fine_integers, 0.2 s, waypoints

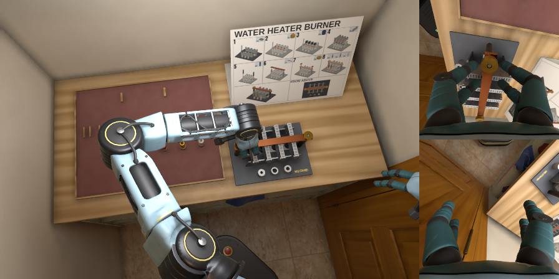R 547 -77 241, 0 0 -100, 0 100 0, 112, tips 19 -66 131, 19 66 131, -19 66 131, -19 -66 131. L 410 340 128, 9 -6 -99, 52 85 0, 37, tips 19 27 131, 19 -26 131, -19 -24 131, -19 24 130. Base. Camera 121 231 1077, 22 20 -95, 67 -74 0
54740,-7720,24099,0,-31394,15,11170,1857,-6585,13116,1857,6570,13121,-1857,6570,13121,-1857,-6570,13121,41045,33950,12802,8265,29207,-451,3678,1898,2668,13144,1857,-2629,13139,-1857,-2402,13052,-1857,2395,13042,0,0,0

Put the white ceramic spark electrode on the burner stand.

54752,-7744,24096,0,-31389,1,11170,1857,-6583,13117,1857,6567,13123,-1857,6567,13123,-1857,-6567,13122,41006,34014,14942,8264,29207,-448,3624,1891,2647,13153,1857,-2592,13137,-1857,-2530,13062,-1857,2531,13049,-14,-1,0
